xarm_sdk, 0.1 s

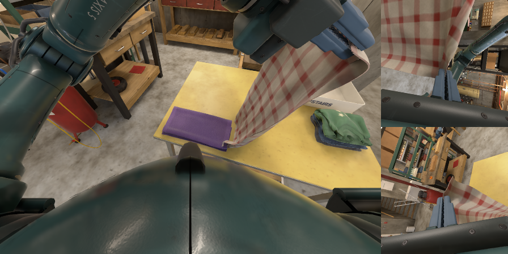R 521 -271 1339, 69 60 -41, 21 -70 -68, 2. L 265 -181 1261, -2 -91 -41, -29 -39 87, 3. Base. Head 0 54. Camera 102 0 1324, 58 0 -81, 0 -100 0
right.set_servo_cartesian([520.5, -270.9, 1338.6, -121.3, -37.6, -28.5])
right.set_gripper_position(15)
left.set_servo_cartesian([264.7, -180.7, 1261.4, 115.3, -14.7, -8.2])
left.set_gripper_position(22)
base.move(0.0, 0.0, 0.0)
head.move(-0.1, 54.3)

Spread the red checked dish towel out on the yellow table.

right.set_servo_cartesian([535.7, -266.2, 1332.5, -119.3, -33.3, -30.2])
right.set_gripper_position(0)
left.set_servo_cartesian([280.8, -161.7, 1264.3, 115.0, -15.8, -9.1])
left.set_gripper_position(34)
head.move(0.0, 54.3)
